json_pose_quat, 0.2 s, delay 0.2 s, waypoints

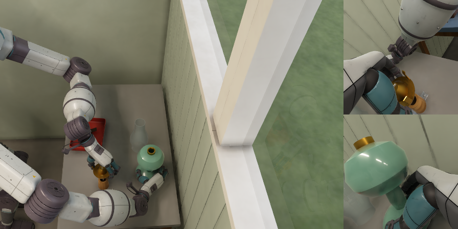R 808 -116 771, -18 85 -49, 95 28 14, 81, tips 30 8 154, 30 104 155, 9 116 154. L 590 -184 877, 1 0 -100, -91 42 -1, 73, tips 21 -11 153, 30 -106 154, 5 -102 154. Base. Camera 716 -1026 2292, 11 64 -76, 99 -5 10
{"right": {"position": [0.808, -0.116, 0.771], "rotation": [0.364, -0.486, -0.713, -0.350], "gripper": 0.081, "thumb": [0.030, 0.008, 0.154], "index": [0.030, 0.104, 0.155], "middle": [0.009, 0.116, 0.154]}, "left": {"position": [0.590, -0.184, 0.877], "rotation": [0.004, -0.537, 0.844, -0.004], "gripper": 0.073, "thumb": [0.021, -0.011, 0.153], "index": [0.030, -0.106, 0.154], "middle": [0.005, -0.102, 0.154]}, "base": [0.000, 0.000, 0.000]}

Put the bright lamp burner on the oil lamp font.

{"right": {"position": [0.807, -0.116, 0.761], "rotation": [0.366, -0.490, -0.711, -0.346], "gripper": 0.066, "thumb": [0.022, 0.013, 0.154], "index": [0.030, 0.105, 0.155], "middle": [0.006, 0.108, 0.155]}, "left": {"position": [0.624, -0.174, 0.966], "rotation": [0.003, -0.543, 0.839, 0.000], "gripper": 0.059, "thumb": [0.022, -0.026, 0.152], "index": [0.030, -0.096, 0.154], "middle": [0.006, -0.096, 0.153]}, "base": [-0.001, 0.000, 0.000]}
